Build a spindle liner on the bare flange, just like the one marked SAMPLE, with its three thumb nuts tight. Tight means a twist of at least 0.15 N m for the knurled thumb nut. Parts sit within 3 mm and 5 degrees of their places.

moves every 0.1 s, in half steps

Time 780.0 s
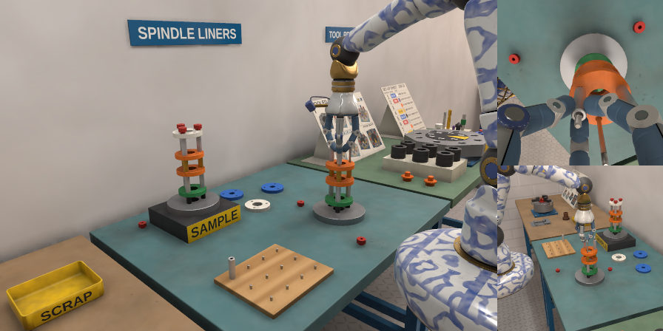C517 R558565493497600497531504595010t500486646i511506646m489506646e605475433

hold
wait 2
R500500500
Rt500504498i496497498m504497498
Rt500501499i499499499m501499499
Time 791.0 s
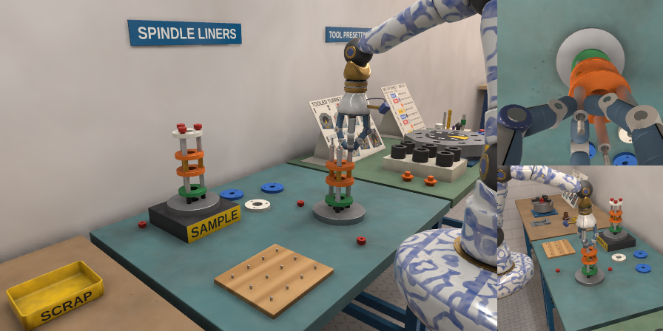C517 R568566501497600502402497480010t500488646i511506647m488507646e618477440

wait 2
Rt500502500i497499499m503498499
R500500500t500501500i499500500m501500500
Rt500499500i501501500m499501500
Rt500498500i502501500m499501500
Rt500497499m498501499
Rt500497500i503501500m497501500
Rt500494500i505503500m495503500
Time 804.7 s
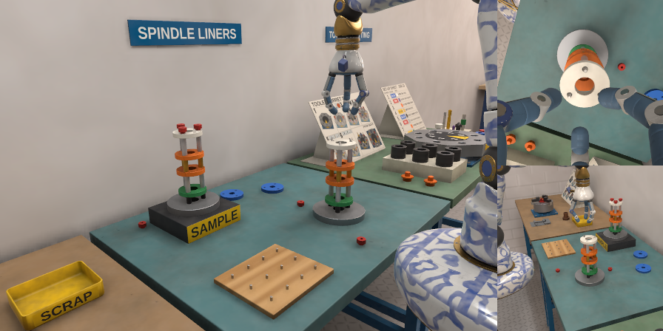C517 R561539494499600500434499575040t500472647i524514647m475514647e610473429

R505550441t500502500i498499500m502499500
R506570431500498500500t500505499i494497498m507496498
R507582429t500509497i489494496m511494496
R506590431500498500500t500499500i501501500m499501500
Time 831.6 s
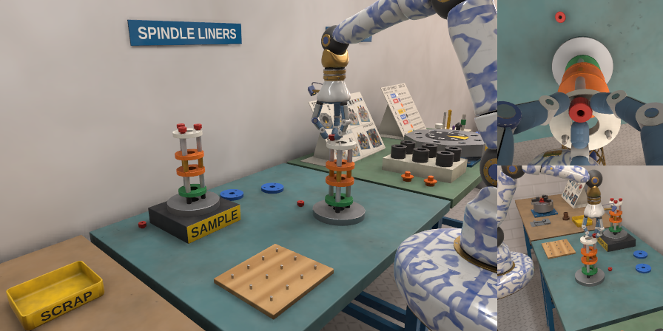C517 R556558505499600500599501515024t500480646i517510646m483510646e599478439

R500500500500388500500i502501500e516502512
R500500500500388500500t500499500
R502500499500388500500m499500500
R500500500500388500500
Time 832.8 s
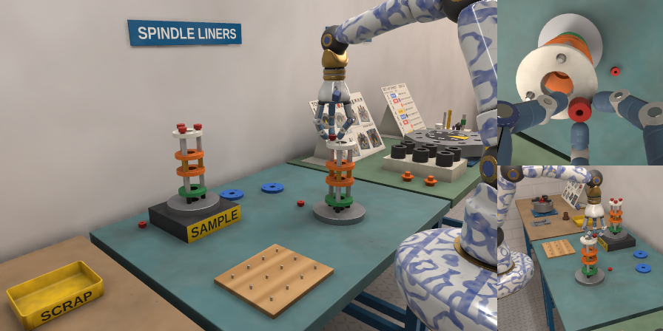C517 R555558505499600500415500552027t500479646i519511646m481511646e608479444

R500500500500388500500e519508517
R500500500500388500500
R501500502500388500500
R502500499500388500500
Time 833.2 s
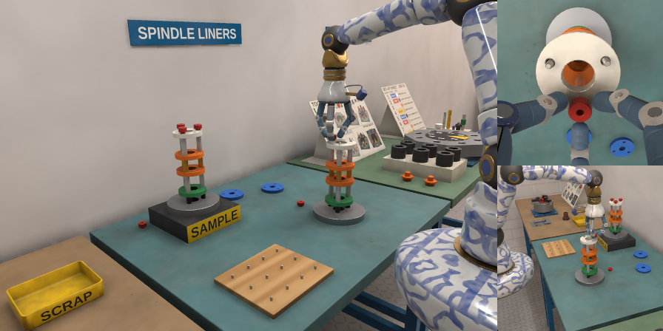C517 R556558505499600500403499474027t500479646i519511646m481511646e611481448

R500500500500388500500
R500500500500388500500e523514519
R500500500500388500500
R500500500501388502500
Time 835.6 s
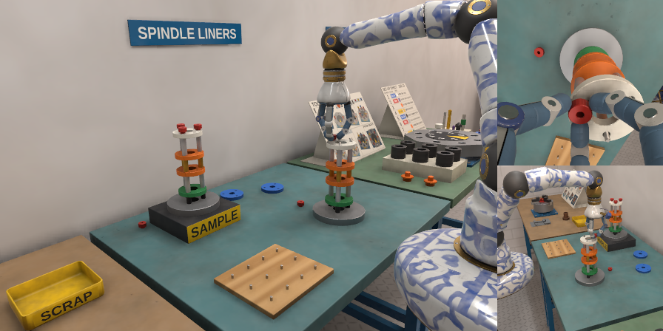C517 R555558505500600500556500417020t500482647i516509646m484509646e622489458

R500500500500586500500t500499500i496498500m504498500
R500498500500608500500t500502499i498499499m502499499
R500498500500612500500t500507497i493497496m506495496
R500500500500612500500t500511496i489494494m510492494e481484479
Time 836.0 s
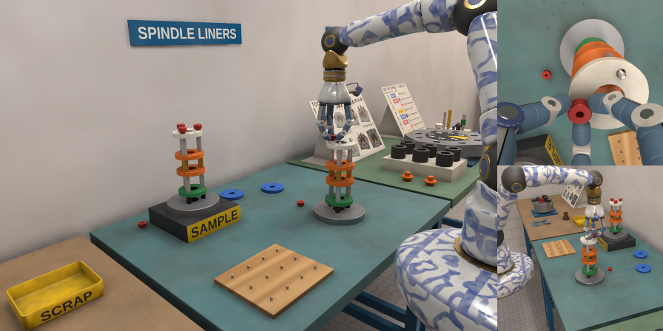C517 R555558505499600500490500401018t500483646i515508646m486509647e618485453

R500500500500614500500i488494493m512492493
R500498500499614498500m511494494
R499498498499612498500
R500498500500612500500
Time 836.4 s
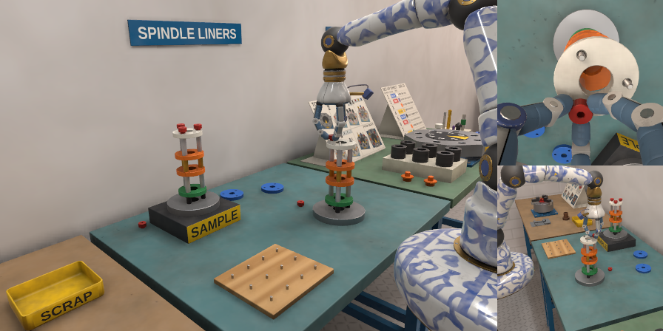C517 R556559505500600500420500440016t500484646i514507646m487509646e613482449

R500498500500612500500t500509496i488495494
R499498498500614500500e484492488
R499498498499612498500
R499498498500612500500
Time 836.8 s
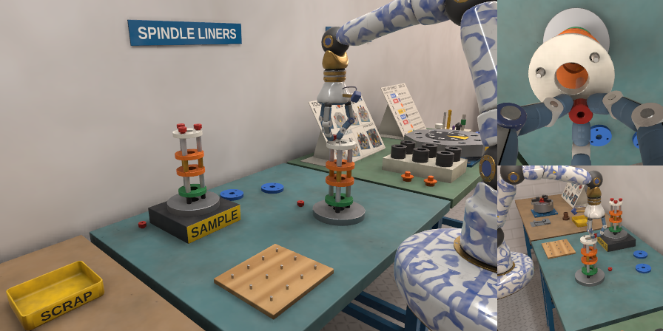C517 R556558505500600500401500517016t500484646i514507646m487509646e609480446

R500498500500612500500
R500498500500614500500
R500498500500614500500
R500498500500612500500
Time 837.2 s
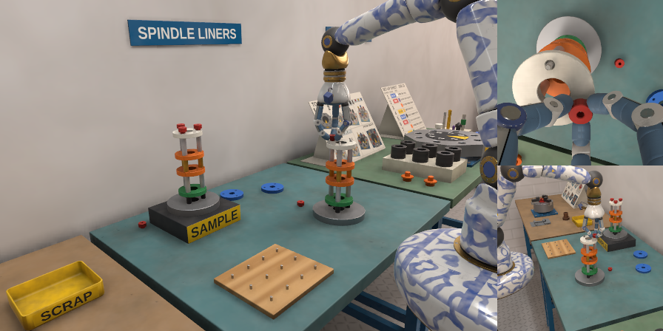C517 R556559505500600500445500584016t500484646i514507646m487509646e606479443

R498498501500612500500
R498498501500614500500
R500498500500614500500i488496494m511495494e493498495
R500498500500612500500
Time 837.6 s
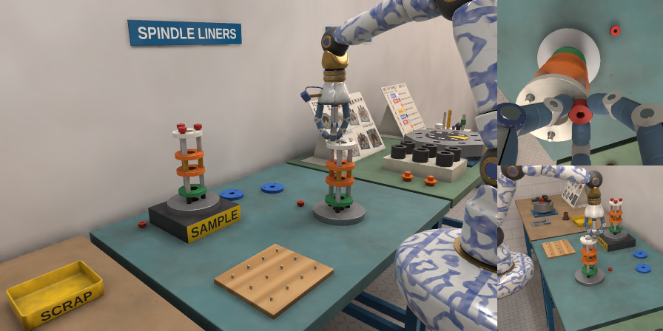C517 R556559505500600500524500597016t500484646i514507646m487509646e603478441

R500498500500614500500
R500498500500614500500
R500498500500612500500
R501498502499612498500
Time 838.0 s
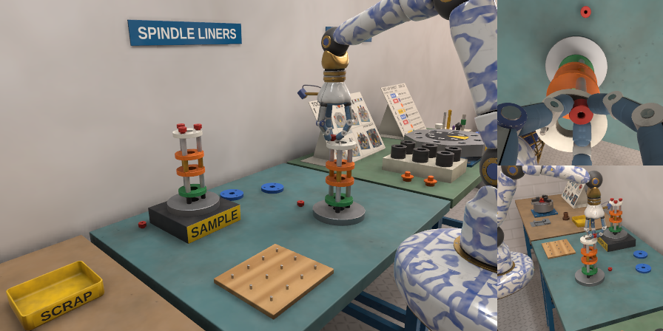C517 R555559505499600500587501549016t500484646i514508646m487510646e600478440

R501498502499614498500
R500498500500614500500
R500496500502612499500i487497494
R502496499499612498500
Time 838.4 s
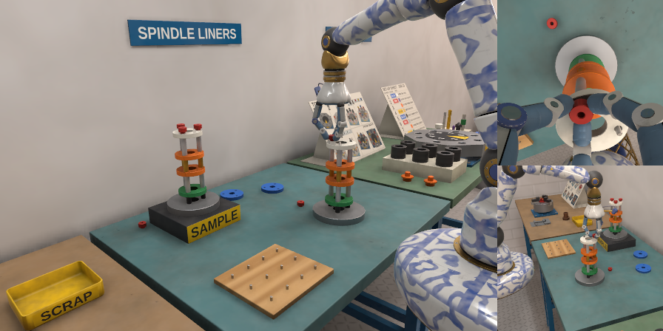C517 R555559505499600500595501470016t500484646i514508646m487510646e597478438

R502498499499606498500e495500496
R502498499500568500500
R502496499500528500500
hold
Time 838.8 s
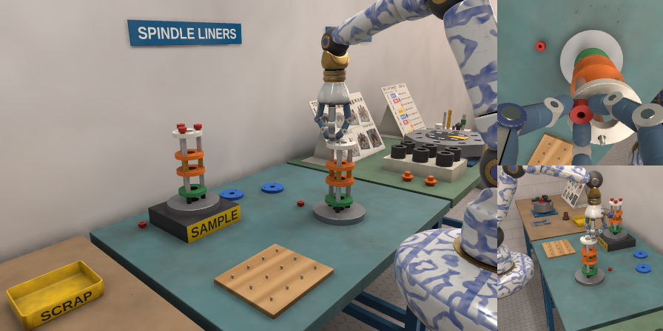C517 R555559506499600500568500427016t500484646i514508646m487510646e597478438

hold
R502498499502494499500t500507497i490497496m508496496
R502498499500482500500t500502499i497499499m503499499
R502496499500446500500t500499500i501500500m500501500
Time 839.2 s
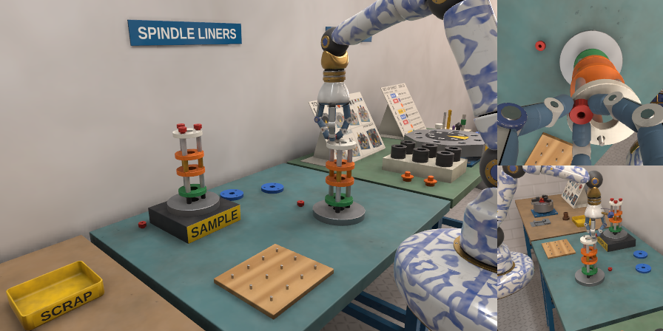C517 R555559506499600500572500431017t500484646i514509646m486510646e597478438

R502498499500410500500t500499500i501500500m499501500
R500498500500392500500t500498500i502501500m499502500
R500500500500388500500t500498500i502501500m498501500
R500500500501386502500t500497500i503501500m498501500
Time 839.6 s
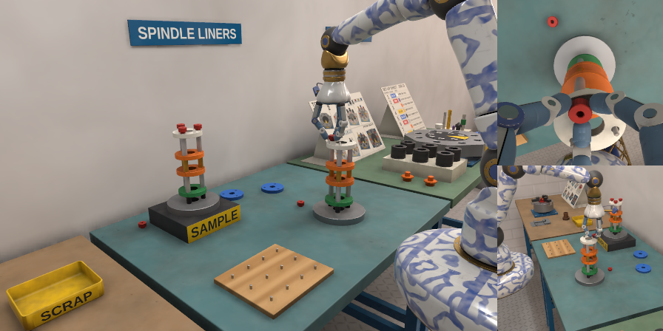C517 R556558506500600500600500495022t500482647i516510646m485511646e598478439

R499498498501386502500i502501500
R500500500500386500500t500498500m499500500
R500500500500388500500m498500500e517502513
R500500500500388500500t500499500i501500500
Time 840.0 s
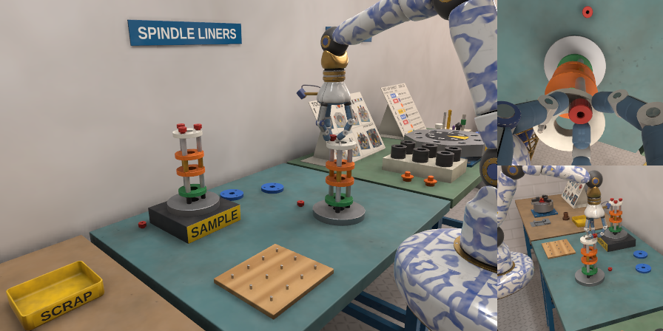C517 R555558505500600500572500570026t500479647i518511646m483511646e601478440

R503500501500388500500
R500500500500388500500m499500500
R500500500498388501500
R500500500498386501500
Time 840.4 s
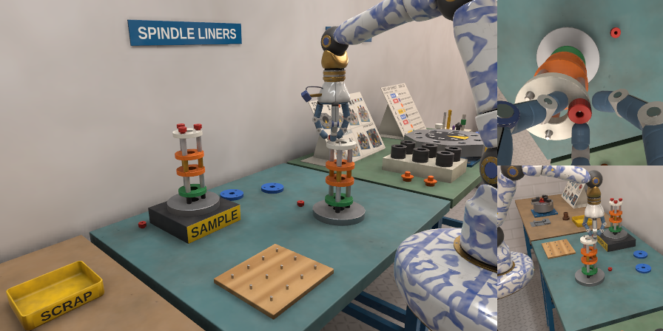C517 R556558505500600500499500600027t500478647i519511646m482511646e604478442

R500500500500386500500
R500498500501388502500
R500498500500388500500e520506514
R500500500500386500500
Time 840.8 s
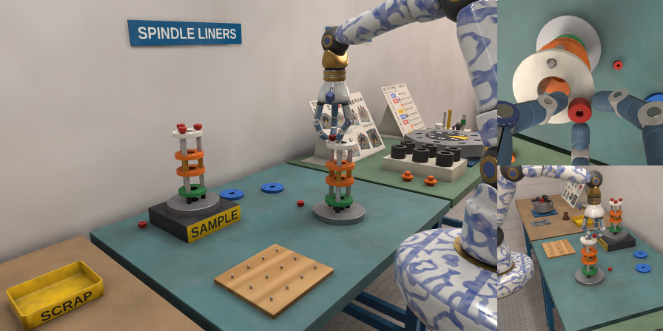C517 R555558505500600500426500567027t500478647i519511646m481511646e607479444

R500500500500388500500
R500500500500388500500
R500500500500388500500
R500500500500386500500
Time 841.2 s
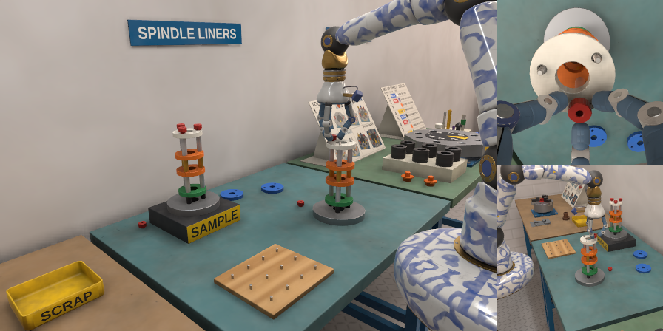C517 R555558505500600500400500492027t500478647i519511646m481511646e610480447

R500500500500388500500e523510519
R500500500500388500500
R500500500501394502500
R500500500501432502500
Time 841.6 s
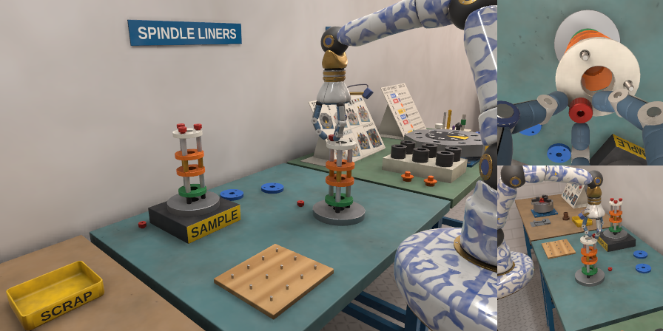C517 R555558506500600500437500422027t500478647i519511646m481511646e614482450

R502500499500474500500
hold
hold
Rt500503500i498499500m502498500
Rt500505500i496498500m504497500
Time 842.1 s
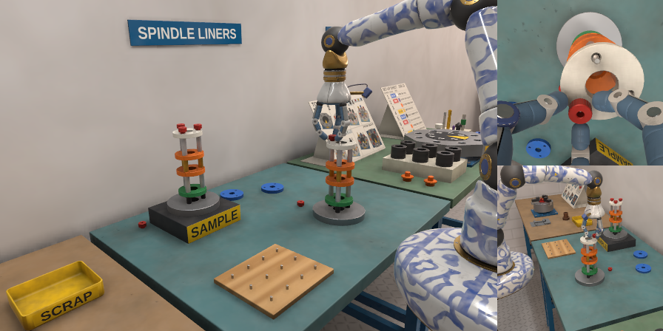C517 R556558505500600500446500416027t500479647i519510646m482511646e615483451

Rt500505500
Rt500505500i496498500m504498500
Rt500505500i496498500m500500501
Rt500500499i496498500m499500500
Rt500504498i495497497m506496497
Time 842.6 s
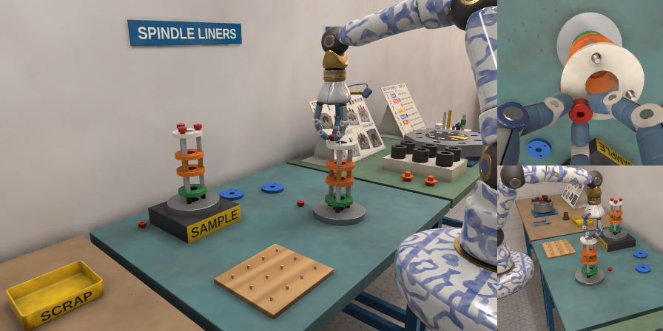C517 R556558505500600500446500416019t500483647i514509647m483509647e615483451

Rt500508496i491494495m512493494
R500500500500508500500i492495495m511494495
R500498500500544500500t500509496i490494494m511494494
R500498500500582500500
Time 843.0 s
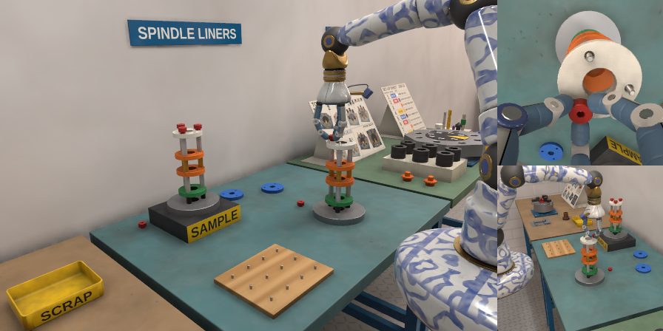C517 R556558505500600500430500429017t500484647i514508646m486508646e614482450

R499498498500602500500t500509496i489494494
R499498498500606500500t500510495i487494493m512493493
R499498498500606500500t500511495i486493493m513492493
R500498500500606500500t500512494i485493492m514491492e488496491
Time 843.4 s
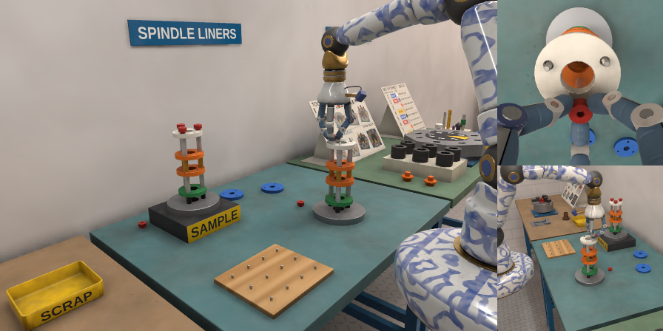C517 R556558505500600500400500497016t500485646i514507646m486508646e610480446

R500498500498608501500
R500498500498608501500
R499498498500606500500
R500498500500606500500
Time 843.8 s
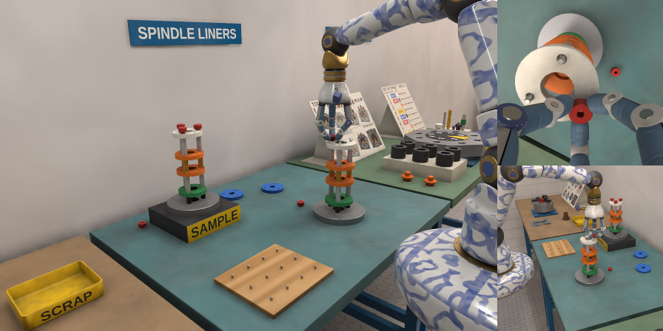C517 R556559505499600500427499568016t500485646i514508646m486508646e607479444

R500498500500606500500
R498498501499606498500
R498498501499606498500
R500498500500606500500
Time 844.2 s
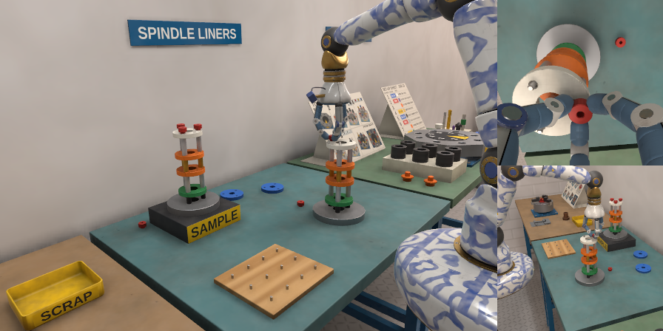C517 R556559505500600499494501600016t500485646i514508646m486508646e604479442

R500498500500608500500
R500498500500608500500e493498495
R498498501500606500500
R500498500502606499500
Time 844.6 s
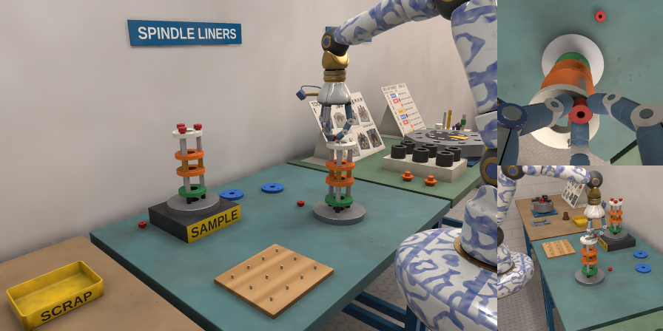C517 R556559505499600500566501575016t500485646i514508646m486508646e602478441

R500498500499608498500
R500496500500608500500
R500498500500606500500
R500498500502606499500
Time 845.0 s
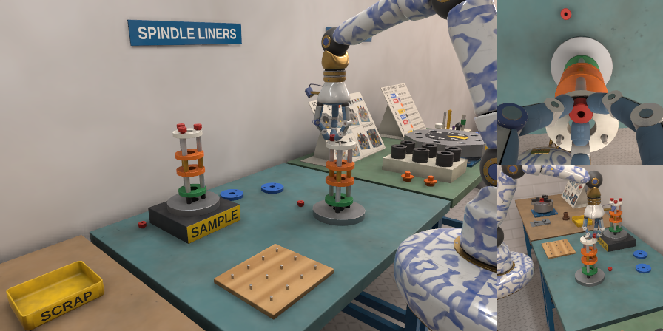C517 R555559505499600500600501508016t500485646i515507646m487508646e599478439

R500498500499608498500m512492493
R501496502499604498500
R501498502500588500500t500510496i486496493m509492495e496500498
R502498499500566500500t500508496i487498494m506492496
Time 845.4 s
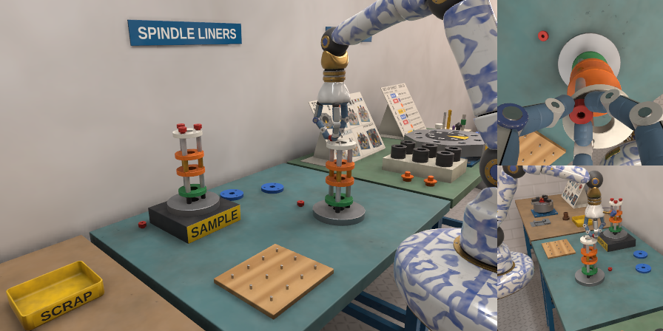C517 R555559506499600500582501443015t500485646i515504646m488511646e597478438

R501498497500536500500i487500495m506489496
Rt500508496i486501495m506488495
Rt500509496i485501494m508486494
Rt500511495i483500492m510486492
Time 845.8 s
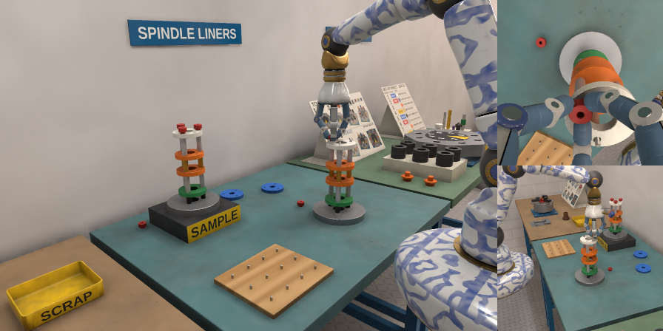C517 R556559506499600500576501435015t500485646i515505646m487510646e597478438

Rt500508496i486500494m509491494
R499496498t500503499i495500499m503496499
Rt500499500i501500500m500501500
R501496497t500498500i501501500m499501500
Rt500498500i501501500m498501500
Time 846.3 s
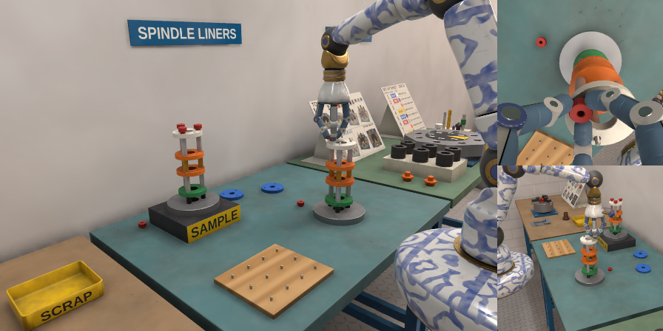C517 R555558505499600500576500435019t500483647i517505647m486511647e597478437

Rt500498500i501502500m497501500
Rt500495500i504504500m494502500
Rt500494500i505506500m495501500
Ri503505500m496500500
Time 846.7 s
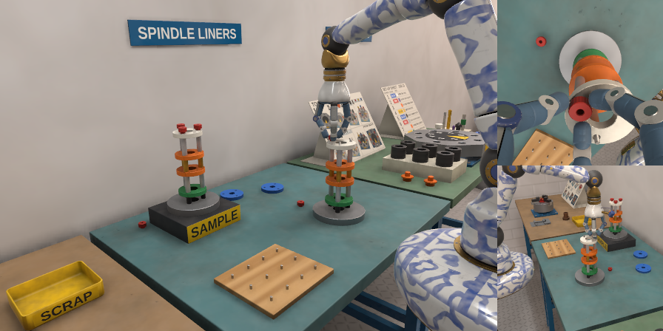C517 R556558505499600500576500435028t500478647i520508646m482513647e597477437

hold
R500496500t500497500i501503500m497500500
R500484500t500498500
R500472500
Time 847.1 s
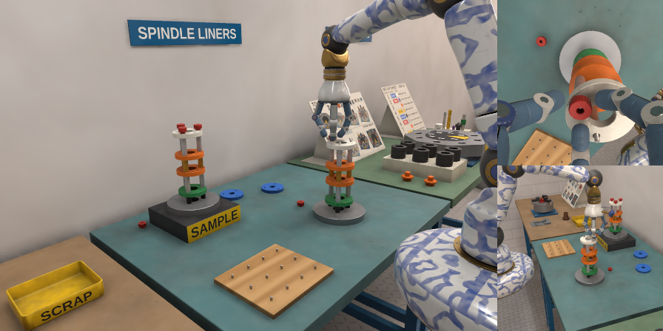C517 R556557505499600500576500435034t500475647i522512647m479512647e597477437

R498466501500494500500
R495466503500488500500
R491472508500478500500
R488480507500468500500
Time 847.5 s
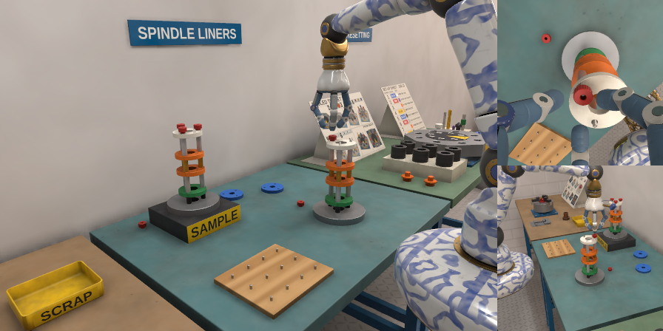C517 R555550506499600500581501442035t500474647i522513647m478513647e597477437

R486490508500464500500
R486494508500462500500
R485496511500462500500
R484498509500462500500
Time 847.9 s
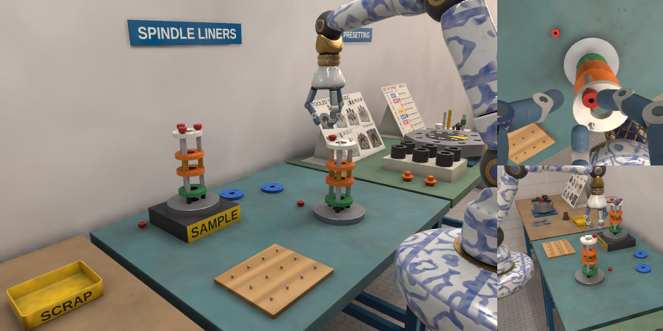C517 R552548508500600500594500466035t500474647i522513647m478513647e596479440

R484502509500462500500
R486502508500462500500
R486504508500462500500
R486504508501462502500
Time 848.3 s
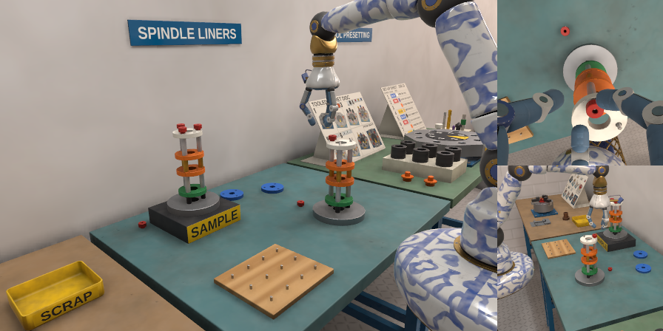C517 R548549510500600500600500493035t500474647i522513647m478513647e594481443

R485504511501462502500
R485506511500462500500
R484508509500462500500
R486508508500462500500
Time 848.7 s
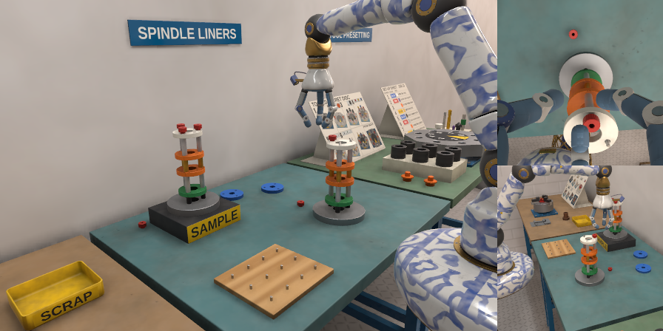C517 R545550512500600500598500521035t500474647i522513647m478513647e593483446

R486510508500462500500
R484514509500464500500e499512519
R484518509501464502500e502514520
R484522509501462502500e498514517
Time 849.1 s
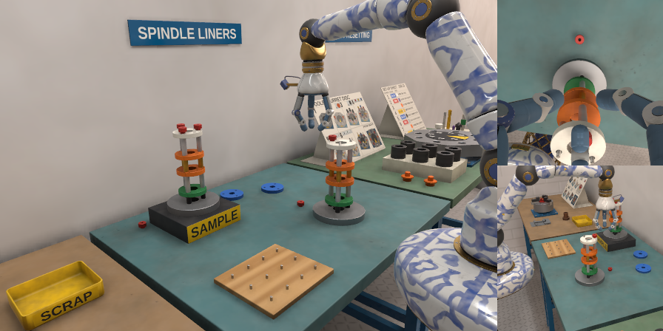C517 R542553514500600500588500547035t500474647i522513647m478513647e592486450

R486528508500462500500
R484536509500462500500
R484546509501462502500
R486556508501462502500
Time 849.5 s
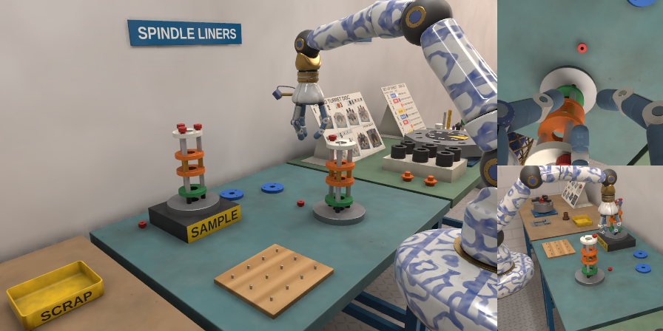C517 R539561515500600500572500569035t500474647i522513647m478513647e591489453

R486572508500462500500
R487586510500464500500
R486600508500470500500
R490606506501476502500
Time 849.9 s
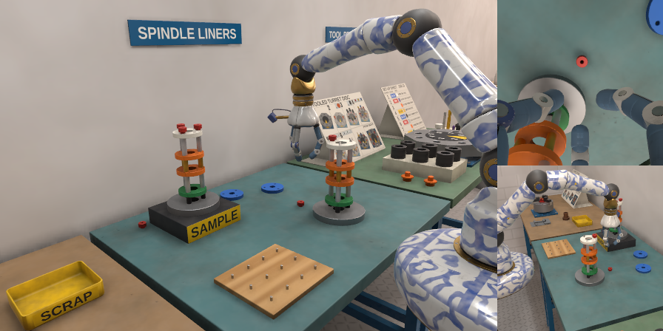C517 R536578517500600499552500585035t500474647i522513647m478513647e589495459

R493608504501482502500
R495604503501488502500e492536530
R497592499e493534527
R500576500501496502500
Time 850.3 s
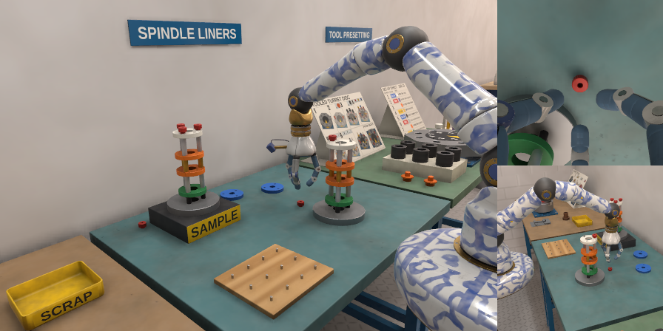C517 R535600518500600499543501590035t500474647i522513647m478513647e586503465

R500556500
R500536500
R500518500
hold
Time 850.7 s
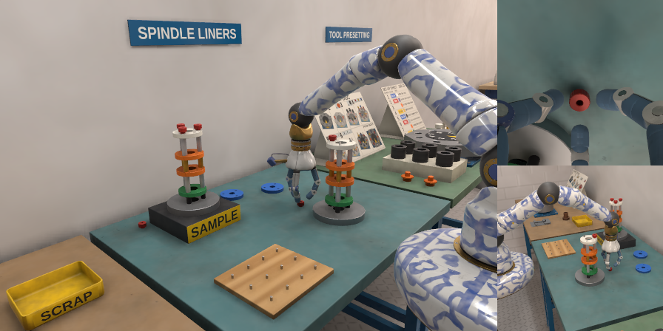C517 R535609518499600499542501591035t500474647i522513647m478513647e585506467

hold
R499504498
R499510498
R500514500
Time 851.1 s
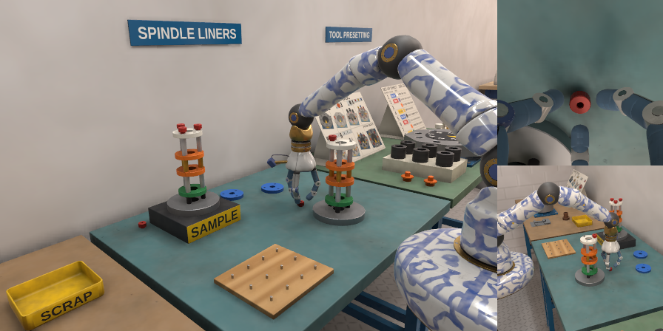C517 R534610518499600500542501591035t500474647i522513647m478513647e585507468

R500514500
R500514500
R502514499
hold
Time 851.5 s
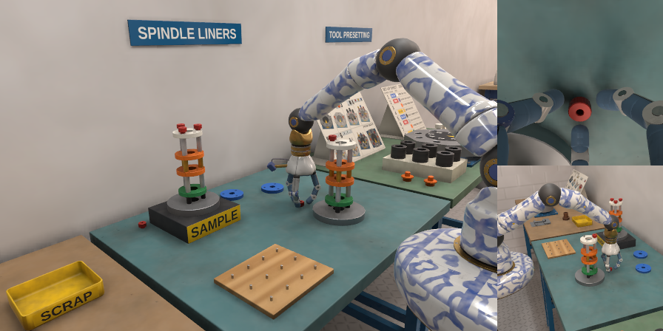C517 R535613518499600500542501591035t500474647i522513647m478513647e584508468

R500502500
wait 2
R500500500t500503500i498499500m503499500
R500502500t500505500i496497500m504497500
Rt500505500m504497500
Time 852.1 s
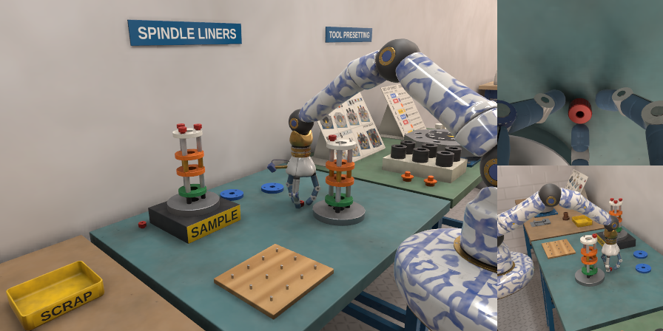C517 R535613518499600500542501591031t500477647i521512647m480512647e584508468

Rt500505500i496497500m504497500
Rt500505500i496498500m505498500
Rt500505500i495498500m505498500
Rt500505500i495498500m505498500
